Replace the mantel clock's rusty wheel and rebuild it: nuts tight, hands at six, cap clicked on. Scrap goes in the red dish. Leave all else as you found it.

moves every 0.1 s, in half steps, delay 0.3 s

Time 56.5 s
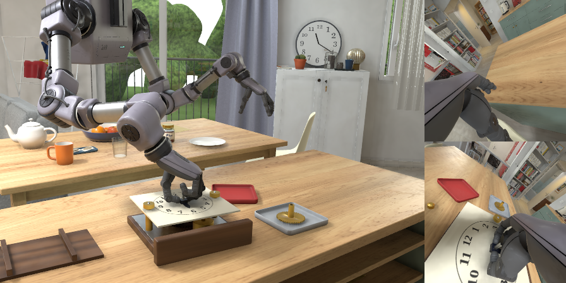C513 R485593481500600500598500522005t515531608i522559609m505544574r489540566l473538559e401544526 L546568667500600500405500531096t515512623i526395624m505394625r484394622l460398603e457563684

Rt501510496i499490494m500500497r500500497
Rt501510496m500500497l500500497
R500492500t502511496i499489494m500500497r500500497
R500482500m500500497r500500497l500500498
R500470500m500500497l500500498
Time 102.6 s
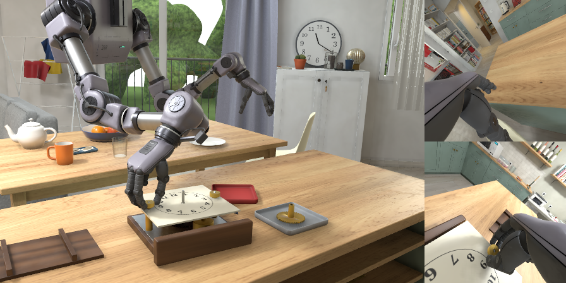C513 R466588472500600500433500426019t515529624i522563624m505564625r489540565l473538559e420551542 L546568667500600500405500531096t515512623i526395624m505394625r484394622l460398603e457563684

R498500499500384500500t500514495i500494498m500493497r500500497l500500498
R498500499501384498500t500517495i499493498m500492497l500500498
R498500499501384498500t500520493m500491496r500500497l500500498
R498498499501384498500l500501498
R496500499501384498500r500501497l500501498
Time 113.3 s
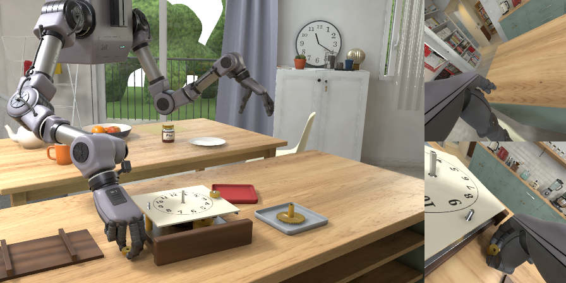C513 R457609455500600500571500430022t515528624i522565626m505565625r488543556l472540551e381547527 L546568667500600500405500531096t515512623i526395624m505394625r484394622l460398603e457563684

R504436501500504500500r500499506l500499505
R509416505500508500500i500499500r500499505
R527412520500522500500r500499504l500499503
R543420534500536500500l500499502
R559440549500548500500
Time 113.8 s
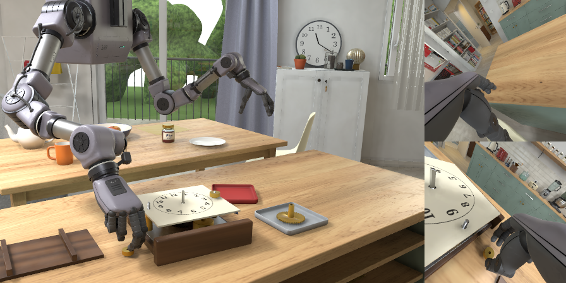C513 R458599455500600500570500428034t515522624i523572626m505571625r489541563l473539557e376543523 L546568667500600500405500531096t515512623i526395624m505394625r484394622l460398603e457563684

R565454551500552500500
R570468555502556501500
R572476555502558501500
R572484555501558503500
R572490555499558502500
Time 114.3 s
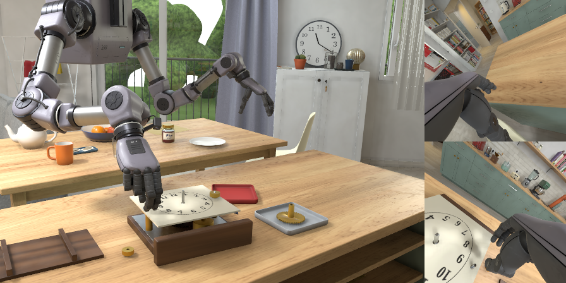C513 R470582465501600500540499408033t515522624i523571625m505571625r489540566l473538559e394551532 L546568667500600500405500531096t515512623i526395624m505394625r484394622l460398603e457563684

R573494558499558502500
R573500558499558502500
R571504557499556502500
R572508555499556502500
R565512551500550500500
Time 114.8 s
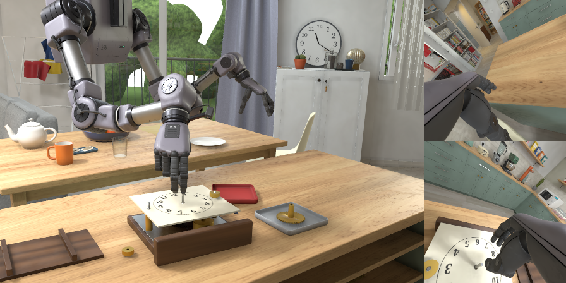C513 R487579479501600500490500401033t515522624i523571625m505571625r489540566l473538559e426551549 L546568667500600500405500531096t515512623i526395624m505394625r484394622l460398603e457563684

R552518540500542500500
R529526525500528500500
R514530514500514500500
R502522505
R500508500
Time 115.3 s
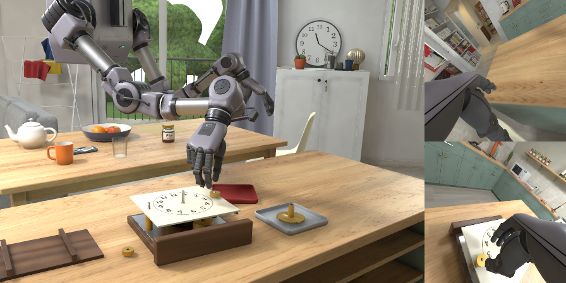C513 R503582491500600500449500414033t515522624i523571625m505571625r489540566l473538559e448538557 L546568667500600500405500531096t515512623i526395624m505394625r484394622l460398603e457563684

hold
hold
R500508500t500501500i500498500m500498500
R499518502t500505500i499494500m500495500
R499520502m500495500
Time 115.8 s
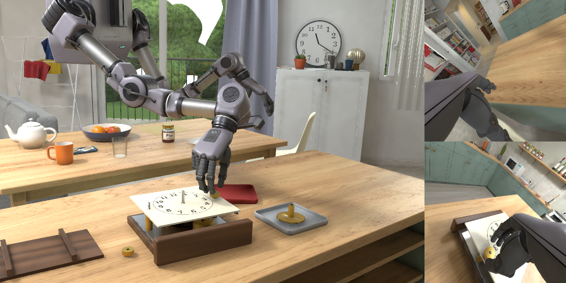C513 R504585492500600500446500416033t515522624i523571625m505571625r489540566l473538559e448537558 L546568667500600500405500531096t515512623i526395624m505394625r484394622l460398603e457563684

R502516501t500504500i499494500m500495500
Rt500504500i499494500m500495500
R500502500t500504500i499494500m500495500
Rt500501500i500499499m500499499
R500502500502494501500t501507498i500495498m500496498l500500499
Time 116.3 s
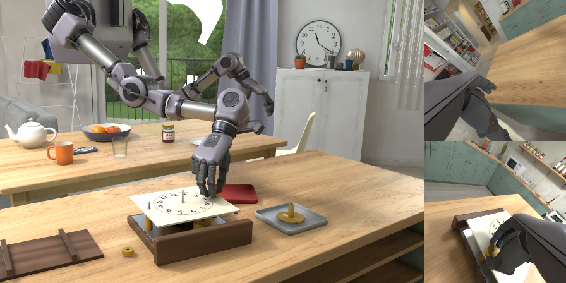C513 R504589492500600500446500416022t515527624i522564626m505565625r489540566l473538559e449537558 L546568667500600500405500531096t515512623i526395624m505394625r484394622l460398603e457563684

R502502501502458501500t502516495i499491497m500493497r500500497l500500497
R499502502500420500500t502522492i499487496m500489495
R497502503498398499500t502521493i499489496r500500497l500500497
R497500501500392500500i499488496m500489495r500500497l500500498
R497500501500390500500m500489496l500500498
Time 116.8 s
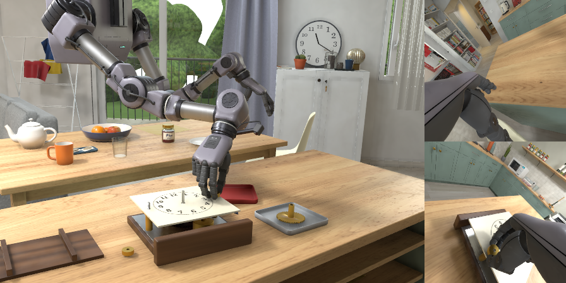C513 R504589492500600501463500407017t515530624i522561625m505563625r489540564l473538557e441545559 L546568667500600500405500531096t515512623i526395624m505394625r484394622l460398603e457563684

R496500501500388500500r500500497l500500498
R496500501501390498500
R496500499501390498500r500501497l500501498
R496500499501388498500
R496500499502388501500
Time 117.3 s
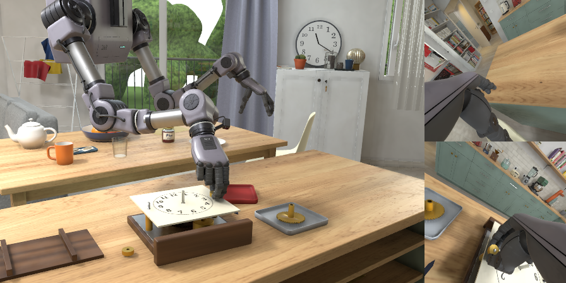C513 R504589492499600500554500416016t516530624i522561625m505562625r489540560l473538554e421557554 L546568667500600500405500531096t515512623i526395624m505394625r484394622l460398603e457563684

R497500497502390501500t500521493r500501499l500501499
R497500497502388501500
R498500495503388499500
R498500495503396499500r500501499l500501499
R499500496503432499500
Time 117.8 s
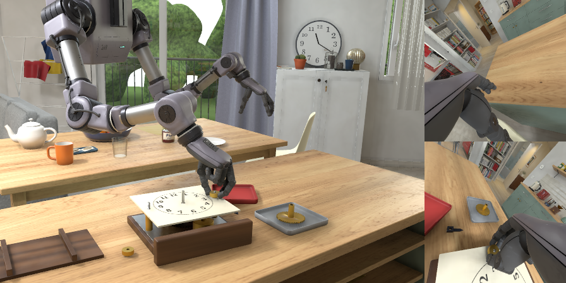C513 R504589493499600499600501498016t515530624i522561625m505562625r488542557l473539552e416549537 L546568667500600500405500531096t515512623i526395624m505394625r484394622l460398603e457563684

R501500498500470500500
R501500498500494500500
hold
R501500498500500500500
hold
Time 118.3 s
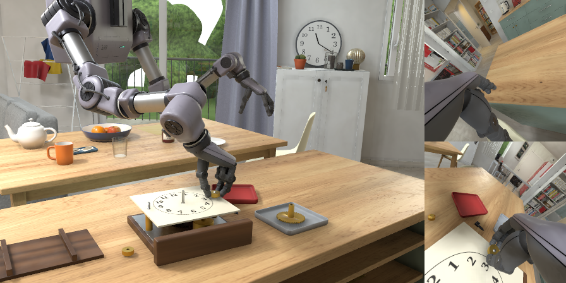C513 R503589493500600499583500556016t515530624i522561625m505562625r488543556l472540551e427537532 L546568667500600500405500531096t515512623i526395624m505394625r484394622l460398603e457563684

hold
hold
R501500498502504501500t500519494i499490497m500491496
R501500496502514501500t500509498i500496499m500496499
R501500496501548503500t501500500i500501500m500500501
R501502496501586503500t500499500m500501500
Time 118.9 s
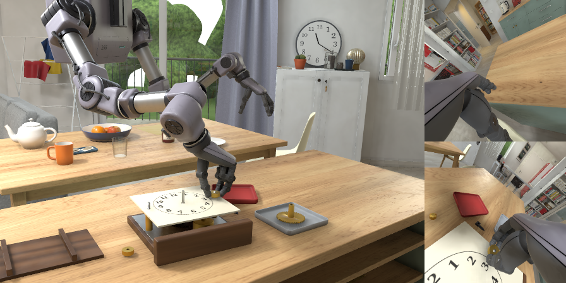C513 R503589493501600499583500556016t515530624i522560625m505562625r488543556l472540551e426538532 L546568667500600500405500531096t515512623i526395624m505394625r484394622l460398603e457563684

R501502498500606500500
R501502498501614498500i500500499m500500499
R501500498501614498500t500499500i500501500m500501500
R501500498500612500500t500496500i500503500m500503500
R501500498499612502500i500503500
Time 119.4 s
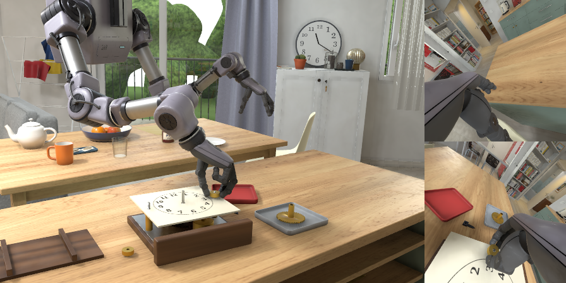C513 R504589493499600500600501501020t515528624i522563626m505564626r488543556l472540551e414551539 L546568667500600500405500531096t515512623i526395624m505394625r484394622l460398603e457563684

R503500499497614501500t500498500
R503500499497612501500t500501500i500502500r500499502l500499502
R502500501497612501500r500499505l500499504
R503500499499610502500i500501500m500501500r500499505l500499504
R503500499499610502500r500499505l500499505
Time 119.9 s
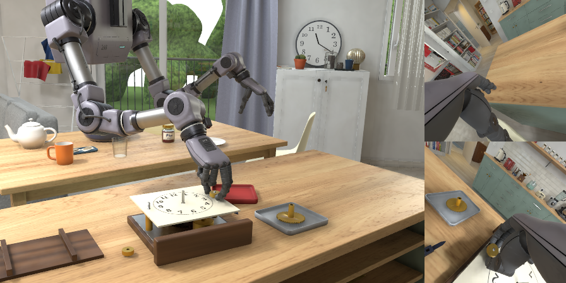C513 R503589492500600501556500417027t515524624i522567625m505567626r488543556l472540551e423556555 L546568667500600500405500531096t515512623i526395624m505394625r484394622l460398603e457563684

R501500498499610502500r500499505
R498500499499604502500r500499504l500499503
R497498501499566502500
R497498501499528502500
hold
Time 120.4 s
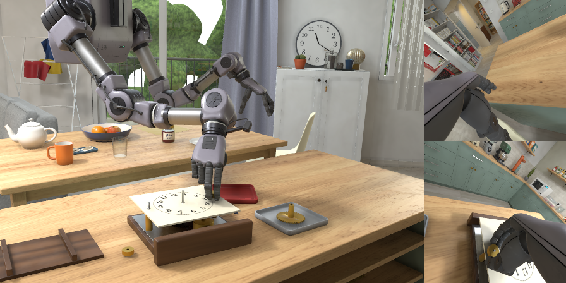C513 R504589492501600500464501407027t515526624i522568625m505568625r489541564l473538558e445541558 L546568667500600500405500531096t515512623i526395624m505394625r484394622l460398603e457563684

Rl500500501
Rt500501500i500498500m500498500r500500501
R502500501500498500500t500505500i500495500m500495500
R502500501500496500500m500495500
R500500500500496500500t500499500i500495500m500494500
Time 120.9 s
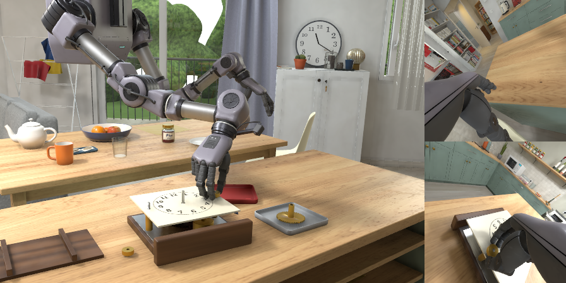C513 R503589492500600500445500416027t515526624i522568625m505568625r489540565l473538559e449537558 L546568667500600500405500531096t515512623i526395624m505394625r484394622l460398603e457563684

R500500500500488500500t500498500i500499500m500497500
R500502500500454500500t501509498i500496499m500496498r500500499l500500499
R501502503500416500500t501518495i499493497m500493496r500500497l500500497
R499502504500396500500t501519495i499492497m500492496
R497500501500392500500t501519494i499490497m500491496r500500497l500500498
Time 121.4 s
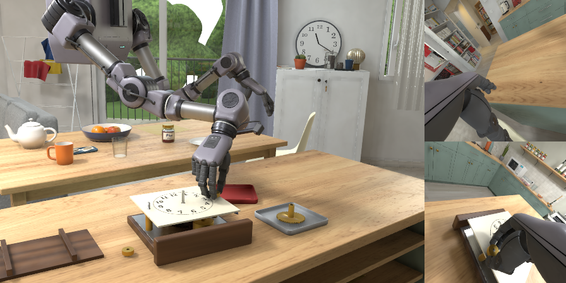C513 R504589492500600500452500412021t515526624i522563626m505562626r489540566l473538559e445541559 L546568667500600500405500531096t515512623i526395624m505394625r484394622l460398603e457563684

R498500499500392500500t501520494i499489497m500490496r500500497l500500498
R498500499501388498500t502521493i499488496l500500498
R500500500501390498500r500500497l500500498
R500500500501390498500l500501498
R500500500502392501500r500501497l500501498
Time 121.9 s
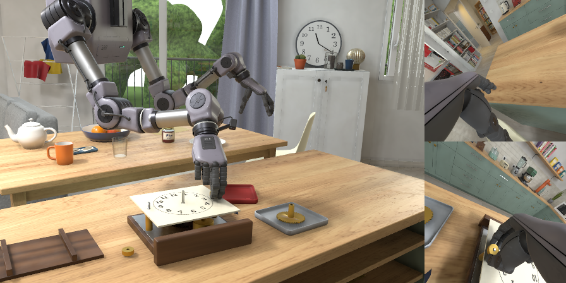C513 R504589492499600500539500408017t515530624i522563625m505562625r489541561l473538556e424556556 L546568667500600500405500531096t515512623i526395624m505394625r484394622l460398603e457563684

R500500500502390501500
R500500500503390499500r500501498l500501498
R498500499503390499500
R498500499503392499500t501521493r500501498
R501500498503400499500
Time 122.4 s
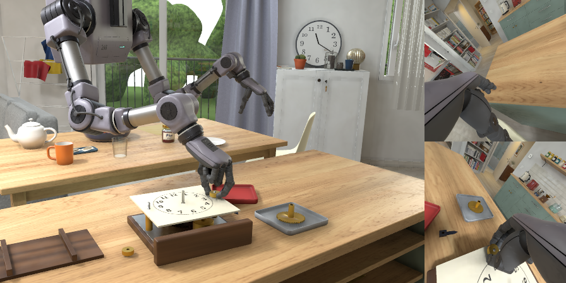C513 R503589492499600499598501481017t515530624i522563625m505562625r488541558l473539553e414551540 L546568667500600500405500531096t515512623i526395624m505394625r484394622l460398603e457563684

R500498500503434499500
R499498502502474501500
hold
Rt502514496i499492498m500495498r500501500l500501499
Rt501511497i500494498m500496498
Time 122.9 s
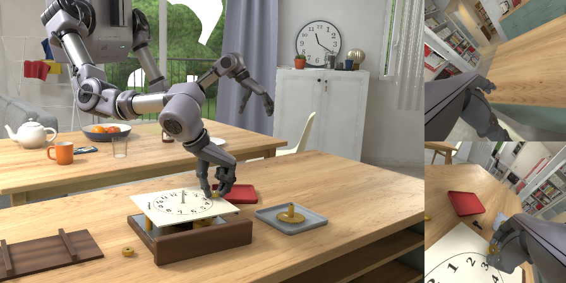C513 R503589492501600499584500554017t515530624i522563625m505561625r488543555l472540551e426538532 L546568667500600500405500531096t515512623i526395624m505394625r484394622l460398603e457563684

R500500500502502501500t500504499i500498499m500498499r500499500l500499500
R500500500502512501500t499500500i500500499m500499500r500499500l500499501
R500500500500546500500t500499500i500501500m500501500
R500500500500584500500
R499502502500606500500i500501501m500501500
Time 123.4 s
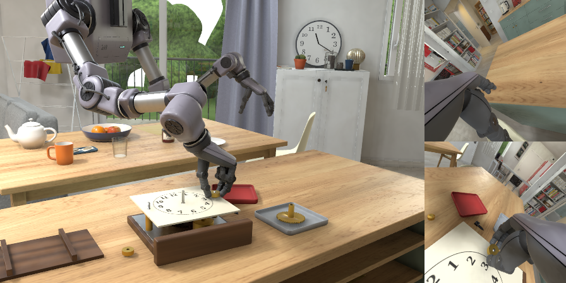C513 R503589492500600500585500552019t514528624i522564625m505562625r488542555l472539551e426538532 L546568667500600500405500531096t515512623i526395624m505394625r484394622l460398603e457563684

R501502503500610500500t501498500i500503500m500503500
R502502501498610499500t500498500i500503500
R500500500498612499500
R502500501498612499500t500499500m500502500r500499504l500499503
R503500499498612499500r500498506l500499505
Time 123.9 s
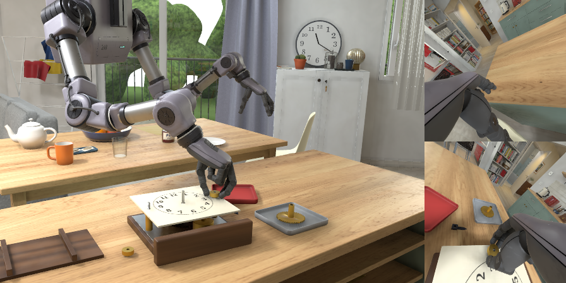C513 R503589492499600501596501471025t514526624i522567625m505566625r488542555l472539552e414553542 L546568667500600500405500531096t515512623i526395624m505394625r484394622l460398603e457563684

R503500499499610502500r500497507l500498505
R503500499499610502500t501500500r500499506l500499504
R503500499499610502500r500500504l500500503
R502500501499610504500r500501503l500500502
R500500500499610504500
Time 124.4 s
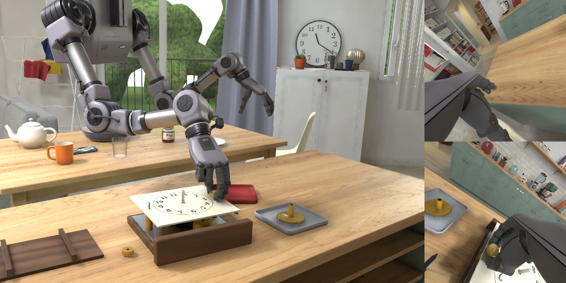C513 R504589492501600501530501405027t515526624i522568625m505568625r489539563l473537557e427555557 L546568667500600500405500531096t515512623i526395624m505394625r484394622l460398603e457563684

R500498500499602504500
R497498501499566504500
R497498501499528502500
hold
hold
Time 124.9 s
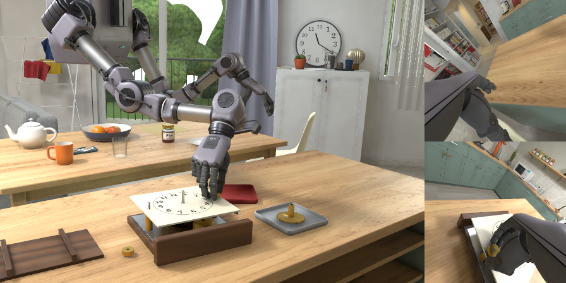C513 R504589492500600500448500415027t515526624i522568625m505568625r489540566l473537559e448538558 L546568667500600500405500531096t515512623i526395624m505394625r484394622l460398603e457563684

R503498499500496500500t500502500i500499500m500498500
Rt500505500i500496500m500495500
R500500500500496500500i500495500m500495500
R500500500500488500500t500505500i500495500m500495500
R500502500500454500500t500499500i500495500m500499500
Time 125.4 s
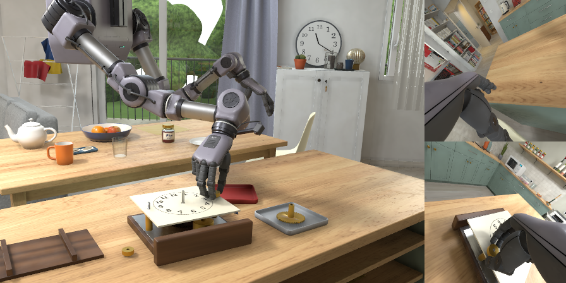C513 R504589492500600500446500416023t515528624i522566625m505566625r489540566l473537559e448537558 L546568667500600500405500531096t515512623i526395624m505394625r484394622l460398603e457563684

R499502502500418500500t500505499i500498500m500497499
R497502503500396500500t501514496i500495498m500493497r500500498l500500498
R497502501500392500500t501522492i499491496m500490495r500500497
R497502501500388500500t501523492i499489496m500489495l500500497
R498500499500388500500m500488495r500500497
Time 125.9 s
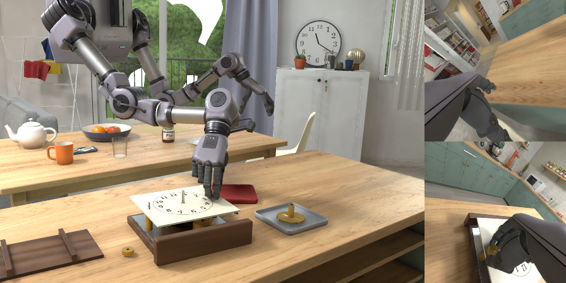C513 R504589492500600500492500400018t516530625i522563626m505563626r489540566l473537559e436550559 L546568667500600500405500531096t515512623i526395624m505394625r484394622l460398603e457563684

R498500499501390498500r500500497l500500498
R496500499501390498500l500500498
R496500499501392498500r500500497l500500498
R498500499500390500500
R499500497500390500500r500501497l500501498
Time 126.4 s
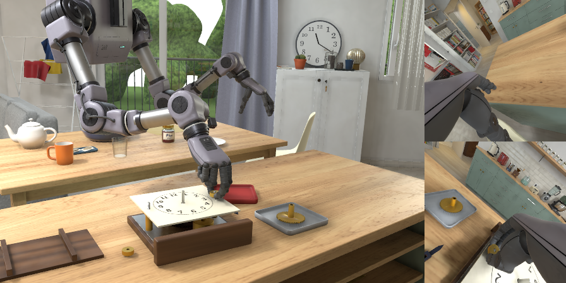C513 R504589493499600500577501437016t516531624i522562625m505563625r489540561l473537555e417556550 L546568667500600500405500531096t515512623i526395624m505394625r484394622l460398603e457563685

R499500497503390499500
R499500497503392499500
R499498496503398499500r500501498l500501499
R501498498503432499500
R501498498
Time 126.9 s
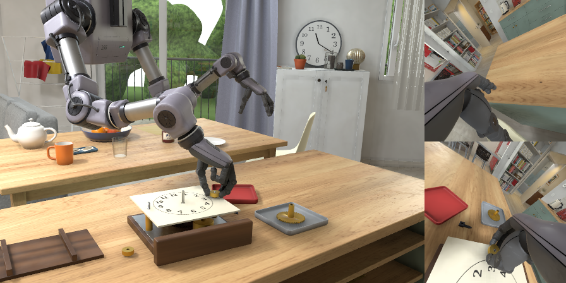C513 R503589493499600499596501527016t516531624i522562625m505562625r488541557l473538553e419545535 L546568667500600500405500531096t515512623i526395624m505394625r484394622l460398603e457563684

Rt500523492m500490496r500501500l500501499
R501500498500500500500
hold
Rt500517495i499493498m500492497
R503500499500502500500t500506498i500497499m500497499
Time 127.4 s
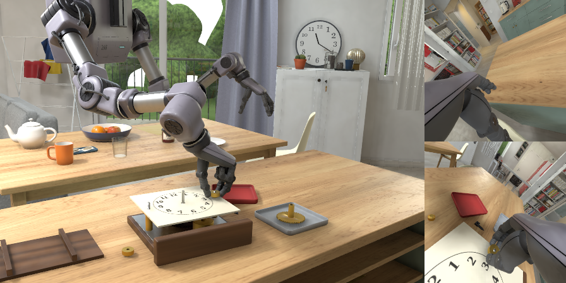C513 R503589493500600500584500554016t516531624i522562625m505562625r488543556l472540551e426538532 L546568667500600500405500531096t515512623i526395624m505394625r484394622l460398603e457563684

R503500499500512500500t500499500i500501500m500501500
R503500499500548500500
R501500498500584500500i500501500m500501500
R499502502500604500500t500500499i500501500m500501500
R499502502500608500500t500498500i500502500m500503500
R502500501501608498500t500497500i500503500m500504500
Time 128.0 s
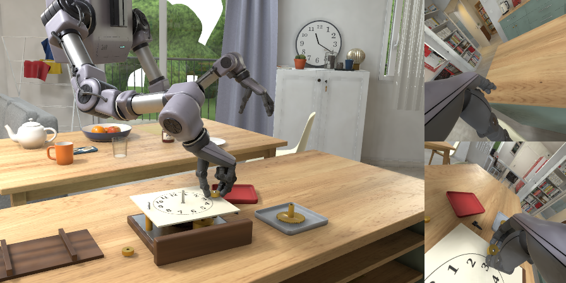C513 R503589492500600500594500535021t516528625i522564625m505564625r488543556l472540551e419545534 L546568667500600500405500531096t515512623i526395624m505394625r484394622l460398603e457563684

R503500499501610498500m500503500
R502500501500612500500i500501500r500498503l500499503
R502500501499610502500r500499505l501498505
R503500499497608501500i500501500r500499505l501498506
R503502499497610501500r500499506l500499505
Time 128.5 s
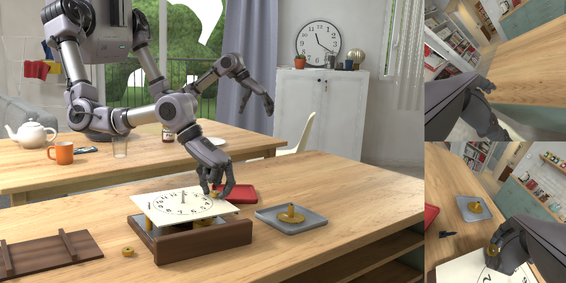C513 R503589492500600501583500444027t516526624i522567625m505568626r488543556l472540551e417556549 L546568667500600500405500531096t515512623i526395624m505394625r484394622l460398603e457563684

R502500501499608502500r500499505
R502500501499608502500r500499504l500500502
R501500498499608504500t499500500
R500500500501604504500
R499496502501570503500
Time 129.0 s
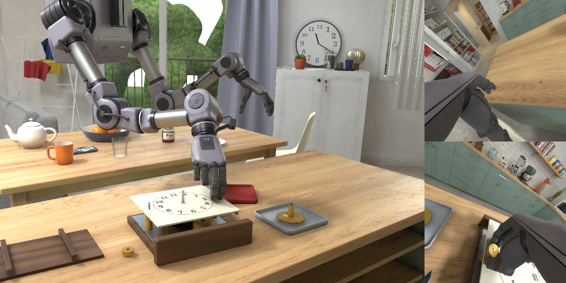C513 R504589492501600501502501400028t516525624i522568625m505568626r489541565l473538559e435550559 L546568667500600500405500531096t515512623i526395624m505394625r484394622l460398603e457563684

hold
hold
R497502501499500502500
hold
hold
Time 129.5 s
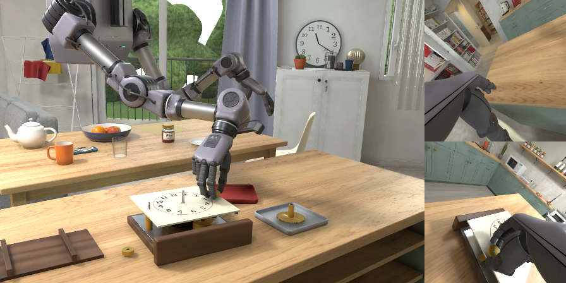C513 R504589492501600500445500416028t515525624i522568625m505568625r489540566l473538559e448537558 L546568667500600500405500531096t515512623i526395624m505394625r484394622l460398603e457563684

R502500501500498500500t500501500i500499500m500498500
R502500501500496500500t500505500i500495500m500495500
R502500501500496500500m500495500
R500500500500488500500t500504500i500495500m500495500
R500502500502454501500t500499500i500495500m500500499
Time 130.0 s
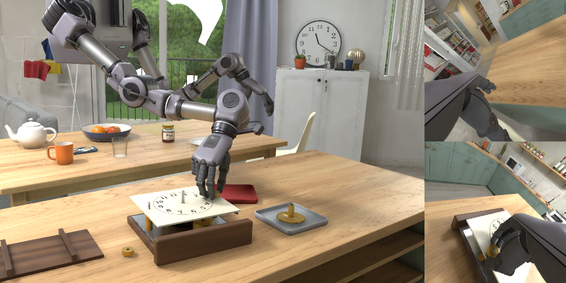C513 R504589492500600500446500416026t515526624i522568625m505567625r489540566l473538559e448537558 L546568667500600500405500531096t515512623i526395624m505394625r484394622l460398603e457563684

R500502500502418501500t501507498i500497499m500496498r500500499
R497502501500396500500t502516495i500494498m500492496r500500497l500500498
R497500501498392499500t502523492i499491496m500489495
R497500501499390497500m500489496r500500497l500500497
R498500499501392498500t500520493i499490497r500500497
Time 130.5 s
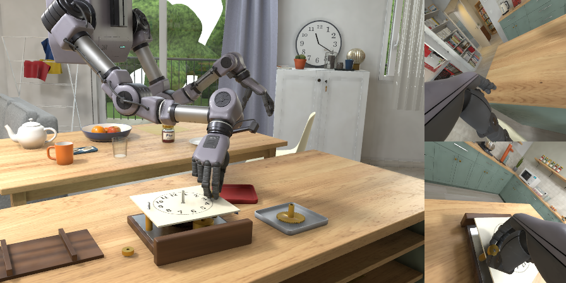C513 R504589492500600501483501402018t516529624i522563625m505564625r489540565l473538559e436549559 L546568667500600500405500531096t515512623i526395624m505394625r484394622l460398603e457563684

R498498499500390500500l500500498
R499498497500392500500r500500497l500500498
R499500497501390498500l500500498
R497500497503392499500r500501497l500501498
R497498497503390499500
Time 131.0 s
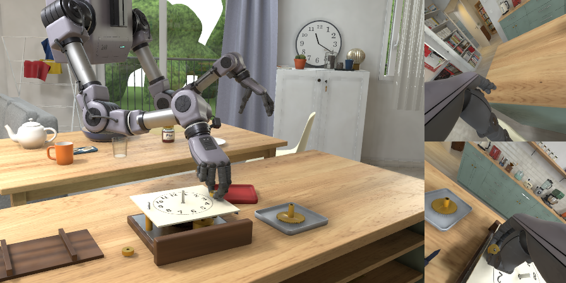C513 R504589493499600500571500430016t516531624i522562625m505563625r489540561l473538556e418556550 L546568667500600500405500531096t515512623i526395624m505394625r484394622l460398603e457563684

R499498497503390499500r500501498l500501498
R499500496503392499500
R499498496502400501500
R501498498503436499500t500521493r500501499l500501499
R501498498503474499500
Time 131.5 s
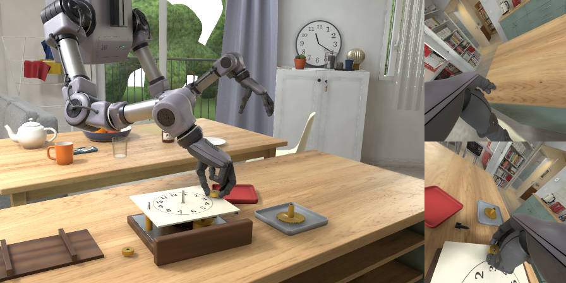C513 R503589493500600499598501518016t515531624i522562625m505563625r488541557l473539553e419545534 L546568667500600500405500531096t515512623i526395624m505394625r484394622l460398603e457563684

hold
hold
Rt500516495i500493498m500492497
R503500499499512502500t500506498i500498499m500497499
R503500497499548502500t500499500i500501500m500501500
